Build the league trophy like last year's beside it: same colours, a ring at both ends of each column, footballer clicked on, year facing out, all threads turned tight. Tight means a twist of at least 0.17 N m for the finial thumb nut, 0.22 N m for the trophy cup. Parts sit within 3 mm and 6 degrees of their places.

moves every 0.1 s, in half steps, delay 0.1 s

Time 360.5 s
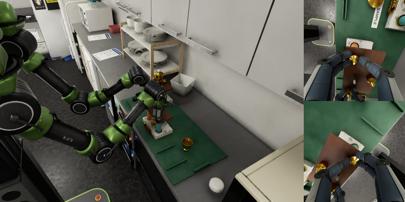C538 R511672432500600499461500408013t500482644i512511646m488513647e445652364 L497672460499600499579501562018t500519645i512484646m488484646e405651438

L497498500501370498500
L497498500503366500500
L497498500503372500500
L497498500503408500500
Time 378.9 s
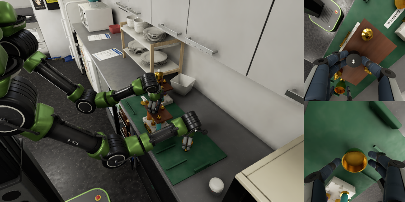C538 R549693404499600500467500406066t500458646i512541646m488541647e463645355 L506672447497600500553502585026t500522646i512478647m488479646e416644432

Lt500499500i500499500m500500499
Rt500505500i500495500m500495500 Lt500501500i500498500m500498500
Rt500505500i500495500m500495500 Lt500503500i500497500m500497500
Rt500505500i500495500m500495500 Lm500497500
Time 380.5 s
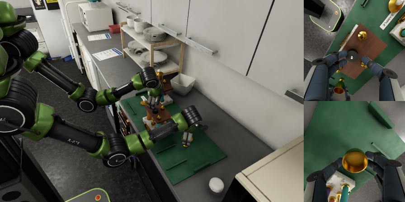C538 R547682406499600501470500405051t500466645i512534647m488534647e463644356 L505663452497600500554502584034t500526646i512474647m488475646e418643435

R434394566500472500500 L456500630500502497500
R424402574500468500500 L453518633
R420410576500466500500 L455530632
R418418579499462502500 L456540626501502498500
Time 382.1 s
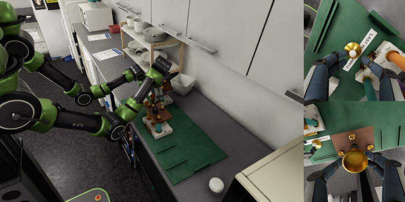C538 R506649447499600500535500406051t500466645i512534647m488534647e458637379 L487691508500600500557500582034t500526646i512474647m488475646e401651453

hold
hold
hold
L500498497
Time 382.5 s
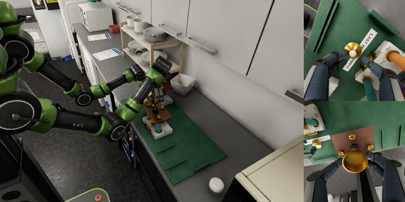C538 R506649448499600500535500406051t500466645i512534647m488534647e458637379 L487691508500600500557500582034t500526646i512474647m488475646e401651453

L501498496
hold
hold
hold
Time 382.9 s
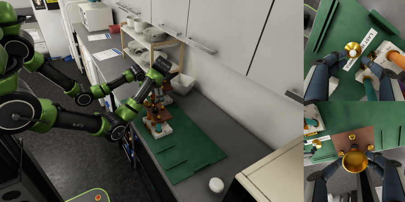C538 R506649448499600500535500406051t500466645i512534647m488534647e458637379 L488691508500600500557500582034t500526646i512474647m488475646e402650453

R498510499498500496500 L496522495t500499500i500501500
R498522499497500493500 L496544492t500495499i500504499m500502500
R498528499 L496552492t500498500i500503500
R500524497 L498542496t500496499i500504499m500503500
L498526496t500501500i500501500m500501500
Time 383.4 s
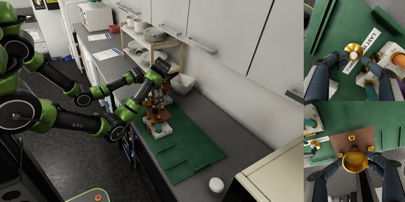C538 R506653448502600499534498406051t500466645i512534647m488534647e457639379 L487698507500600500557500582029t500523645i512477647m488477646e401651453

Li500499500
R498500496 Li500499500
hold
L498498499
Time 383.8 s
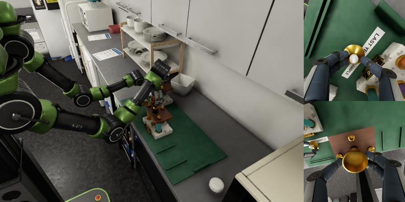C538 R506654448502600499535498406051t500466645i512534647m488534647e456639378 L487700507500600500557500582029t500524645i512477646m488478646e400651452

hold
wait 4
R498498496500548500500
R499498494500594500500t500510499i500491498m500491499
R499498494500630500500t500509499
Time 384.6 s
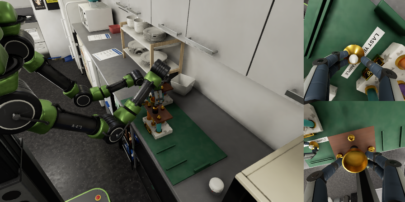C538 R506654448502600498523498403051t500466645i512533647m488534647e454641377 L487701507500600500557500582030t500524645i512477646m488478646e400651452

R499498494500634500500i500492498m500492499
R500498497501598498500
R500498497501554498500i500493498
hold
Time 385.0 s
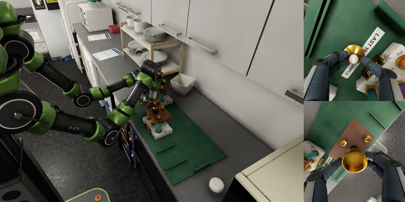C538 R506654447500600498455498411051t500465646i512533647m488533647e449644377 L487700507500600500557500582030t500524645i512477646m488478646e400651452

hold
hold
hold
R498498496498498499500t500505499i500496499m500496499
R497498498498490496500t500499500i500499500m500499500
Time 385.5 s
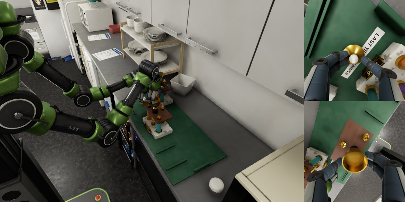C538 R506654447501600498454498411052t500465645i512533646m488534647e449644377 L487700507500600500557500582030t500524645i512477646m488478646e400651453

R495498497496452485500t500498500i500501500m500501500
R492498497492408473500t500497500i500503500m500503500
R491498496497374462500i500503500m500503500
R492496494503362458500m500503500
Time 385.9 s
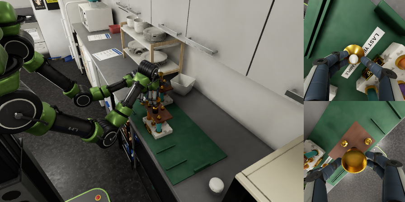C538 R506654447517599500503499400057t500462645i512536646m488536647e448645376 L487700507500600500557500582030t500524645i512477646m488478646e400651453

R493498493513358458500t500499500
R494498491520358460500
R498500489528356466500
R500498490531364473500
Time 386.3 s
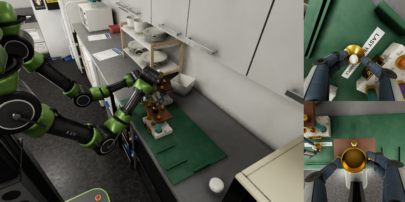C538 R505654446527591530575500434059t500461645i512537646m488537647e448648369 L487700507500600500557500582030t500524645i512477646m488478646e400651453

R500498493526402484500i500501500
R498496496516446491500
L498498499498500499500
hold
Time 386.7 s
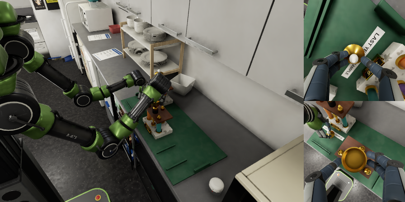C538 R505654446519587546592500462059t500461645i512537646m488537647e452648366 L488700507500600500557500582030t500524645i512477646m488478646e400651453

hold
R498498499
Rt500505500i500495500m500495500
R500500500500504500500
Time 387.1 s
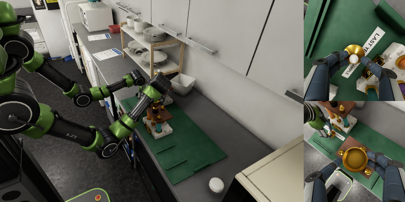C538 R505654446519587546593500462058t500462646i512537646m488537647e452648366 L487700507500600500557500582030t500524645i512477646m488478646e400651453

R499502502500530500500t500505500m500495500
R494502505500576500500t500501500i500499500m500499500
R491500506500618500500t500504499i500498500m500497499
R490498508500642500500t500508499i500496500m500495499
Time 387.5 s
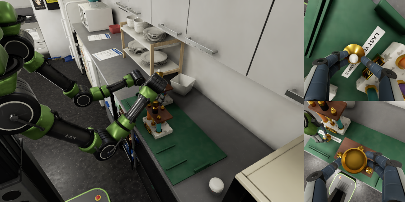C538 R505654447536587532567499426053t500464645i512534647m488535647e445651365 L487700507500600500557500582030t500524645i512477646m488478646e400651453

R493496507501650498500t500510498i500494499m500493499
R494496508502652497500m500493499
R497498508502652497500i500493499m500492499
R499496509502652497500
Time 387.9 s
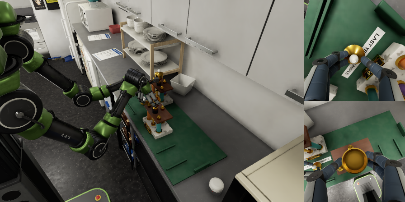C538 R505655447549587498498498400051t500466645i512534647m488534647e436652371 L487700507500600500557500583030t500524645i512477646m488478646e400651453

R500496507503626495500
R499494504502580494500
hold
hold
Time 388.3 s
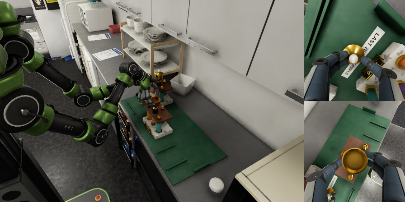C538 R505654448542587473446500416051t500466645i512534647m488534647e436647381 L487700507500600500557500582030t500524645i512477646m488478646e400651453

hold
hold
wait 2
R496496499500498500500t500504499i500496499m500496499
R497496498500488500500t500499500i500499500m500499500
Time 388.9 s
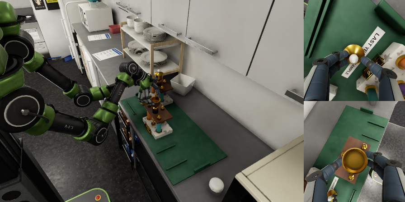C538 R505654448542586472445500416051t500466645i512534647m488535647e436647381 L487700507500600500557500582030t500524645i512477646m488478646e400651453

R496498495502448501500t500498500i500502500m500501500
R494498491500402500500t500497500i500503500m500503500
R496498488500368500500
R498498486500354500500
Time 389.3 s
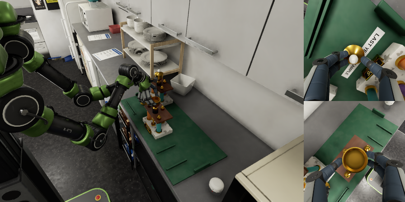C538 R505654448549587491485499401057t500463645i512537647m488537647e436652373 L487700507500600499557500582030t500524645i512477646m488478646e400651453

R500498486502348501500t500499500
R504498488503346502500t500499500
R505498489503346502500
R506496492503354502500
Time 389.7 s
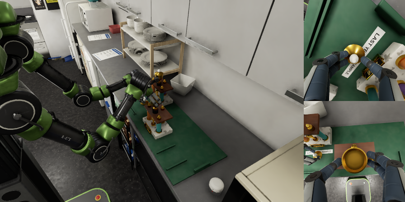C538 R505655447538587531565499424058t500462645i512537647m488538647e443652365 L487700507500600500557500582030t500524645i512477646m488478646e400651453

R502496494503394502500
R499496494503440502500
hold
hold
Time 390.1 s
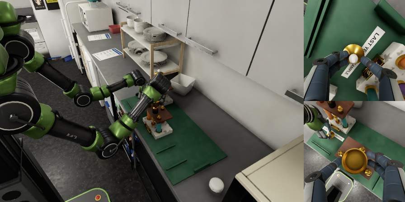C538 R505654447519586546592500462058t500462645i512537647m488538647e452648366 L488701507500600500557500582030t500524645i512477646m488478646e400651453

hold
hold
hold
hold
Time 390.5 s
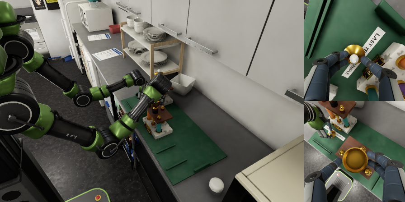C538 R505654447519587546593500462058t500462645i512537647m488538647e452648366 L487700507500600500557500582030t500524645i512477646m488478646e400651453

R500500500
R500500500
hold
hold
hold
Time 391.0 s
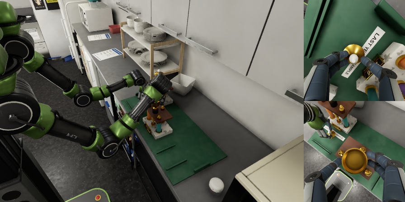C538 R505654447519587546593500462058t500462645i512537647m488538647e452648367 L487700507500600500557500582030t500524645i512477646m488478646e400651453

R497496498500502500500t500504501i500496500m500496500
R495496497498512499500t500505501i500495500m500495500
R493496500498554499500i500495500m500495500
R492498501498598499500t500499500i500495500m500499500
R491498503501632498500t500504499i500498499m500498499
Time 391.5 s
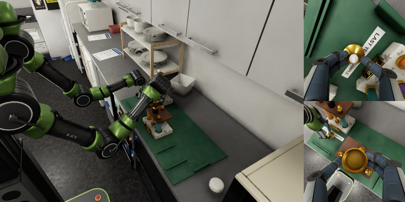C538 R505654447529587539581499441053t500464646i512534647m488535647e447650366 L488700507500600500557500582030t500524645i512477646m488478646e400651453

R491498506501646498500t500508498i500496499m500495499
R493496507502652497500t500511498i500495499m500493499
R496496509502652497500
R499496509503652495500i500494499m500493499
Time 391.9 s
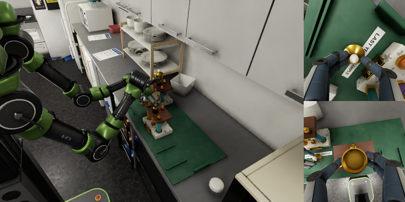C538 R505655447548587503509498400051t500465645i512533647m488534646e437653369 L487700507500600500557500583030t500524645i512477646m488478646e400651453

R499496509503644495500
R498494506503604495500
R498494503501558496500
hold
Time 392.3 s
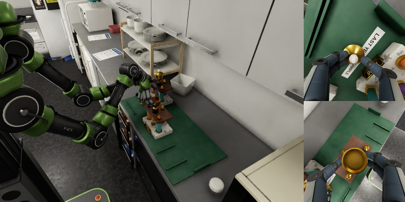C538 R505655448542587474449500414051t500466645i512533647m488535646e436647381 L487700507500600500557500582030t500524645i512477646m488478646e400651453

hold
hold
hold
R497496498501498498500t500504499i500496499m500496499
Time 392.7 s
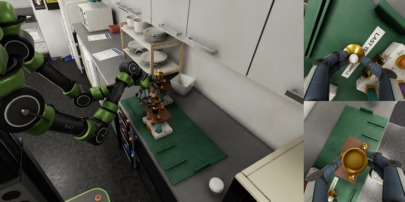C538 R505655448542586472444499417051t500466645i512534647m488535647e436647381 L487700507500600500557500582030t500524645i512477646m488478646e400651453

R497496498500488500500t500501500i500499500m500499500
R495496494500448500500t500498500i500502500m500502500
R494498491499402502500t500497500i500503500m500503500
R495498487500368500500t500497500m500503500
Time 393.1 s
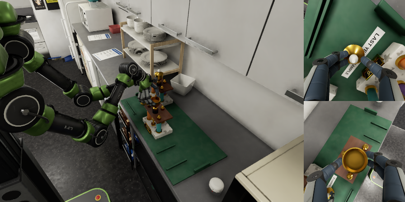C538 R505654448547587482466499406055t500464645i512536647m488537647e435650376 L487700507500600499557500582030t500524645i512477646m488478646e400651453

R498498486502352501500m500501500
R502498487502348501500i500501500
R504498488502346501500t500499500
R504498491503346502500
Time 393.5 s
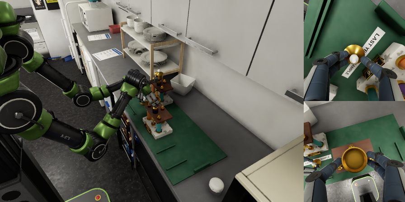C538 R505655447544587522548498412058t500462645i512537647m488538647e440653366 L487700507500600500557500582030t500524645i512477646m488478646e400651453

R506496492503354502500
R505494493503394502500
hold
hold
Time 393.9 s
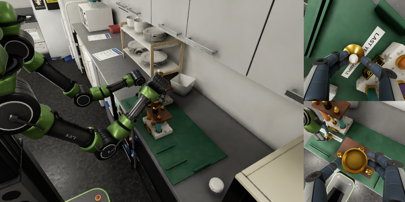C538 R506654447520586546592500461059t500462645i512537647m488538647e451648366 L488701507500600500557500582030t500524645i512477646m488478646e400651453

R495498497499494502500
hold
hold
hold
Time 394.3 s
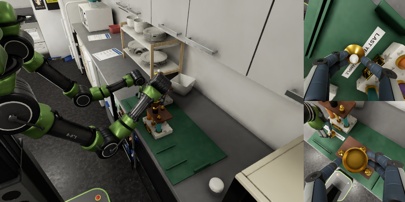C538 R505654447519587546593500462059t500462645i512537647m488538647e452648367 L487700507500600500557500582030t500524645i512477646m488478646e400651453

R501500498500502500500t500505500i500495500m500495500
R498500499500512500500
R496500499500554500500t500505500i500495500m500495500
R492500501500598500500t500499500i500499500m500500499
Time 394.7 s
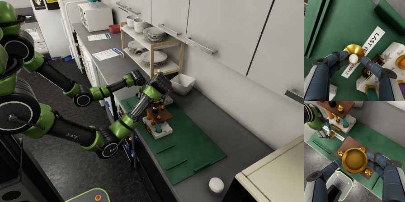C538 R506654447523587544589500454053t500464646i512534647m488535647e450649366 L488700507500600500557500582030t500524645i512477646m488478646e400651453

R489498505501632498500t500504500i500498500m500498500
R491498506501646498500t500508498i500496499m500495499
R494496508502652497500t500511498i500493498m500493499
R496496509502652497500t500509498
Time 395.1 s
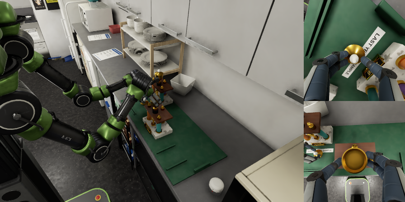C538 R505655447548587508520499402051t500465645i512534647m488534646e438653367 L487700507500600500557500583030t500524645i512477646m488478646e400651453

R499496509502652497500t500509499i500493499
R499496509502644497500
R500494507502604494500
R499494502502558494500
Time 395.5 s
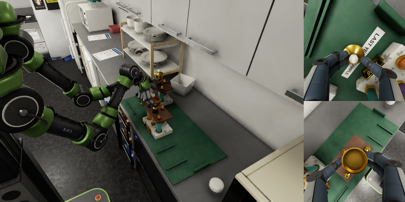C538 R505655448543587476453499412051t500466645i512534647m488534646e436648379 L487700507500600500557500582030t500524645i512477646m488478646e400651453

hold
hold
hold
R498496499500500500500
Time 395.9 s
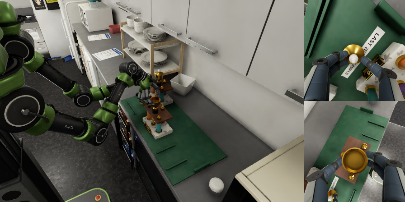C538 R505655448542586472445500417051t500466646i512534647m488534646e436647381 L487700507500600500557500582030t500524645i512477646m488478646e400651453

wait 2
R497496498500498500500t500504499i500496499m500496499
R497496498500488500500t500499500i500499500m500499500
R496496495500448500500t500498500i500501500m500502500
R495498489500402500500t500497500i500503500m500503500
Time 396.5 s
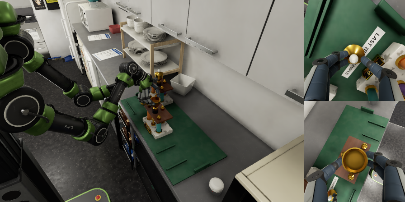C538 R505654448543587474448500415053t500465646i512535647m488535646e436648380 L487700507500600500557500582030t500524645i512477646m488478646e400651453

R495498487500368500500t500497500m500503500
R499498484500354500500
R500498486502348501500t500498500m500500501
R504498488502346501500
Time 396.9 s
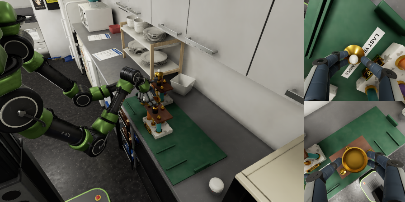C538 R505655447549587507517498401058t500462645i512538647m488538646e438653367 L487700507500600500557500582030t500524645i512477646m488478646e400651453

R504498491503346502500m500499500
R505496493503354502500
R502496494503394502500
R499496494503440502500
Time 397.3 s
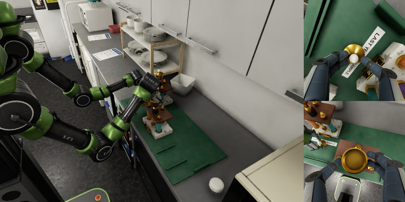C538 R505655447527587541585499447059t500461645i512538647m488537647e450649366 L487700507500600500557500582030t500524645i512477646m488478646e400651453

R496496495
hold
hold
hold
